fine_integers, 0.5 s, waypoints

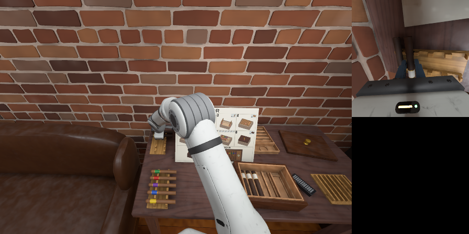R 590 446 37, 41 11 -91, -87 -24 -42, 22. Base. Camera 6 175 707, 74 22 -64, 29 -96 0
59040,44648,3726,-22054,16778,-3757,2158,0,0,0

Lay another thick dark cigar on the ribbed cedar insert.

59164,44645,3304,-22041,16769,-3759,1358,2,0,0
